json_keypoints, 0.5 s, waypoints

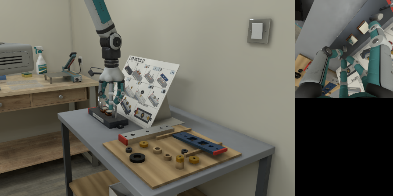R 532 -112 104, 1 -1 -100, 77 -64 1, 17, tips 0 -18 146, 94 -31 143, 9 13 146, -10 13 146, -93 -30 143. Base. Camera -347 -787 413, 84 48 -26, 50 -87 1
{"arm": {"points": [531.0, -111.1, 223.7, 517.7, -99.7, 103.5, 546.6, -123.7, 103.9], "thumb": [0.0, -18.4, 146.1], "index": [93.8, -30.6, 143.0], "middle": [9.3, 12.6, 146.3], "ring": [-9.6, 13.1, 145.9], "little": [-92.9, -30.0, 143.2]}, "base": [0.0, 0.0, 0.000]}

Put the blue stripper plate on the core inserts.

{"arm": {"points": [476.7, -189.4, 236.9, 468.9, -150.8, 117.1, 487.6, -226.5, 116.8], "thumb": [0.0, -39.4, 147.1], "index": [112.0, -36.1, 129.8], "middle": [22.3, 30.8, 147.2], "ring": [-22.3, 31.3, 146.9], "little": [-112.1, -36.6, 129.6]}, "base": [-0.3, 0.3, 0.000]}
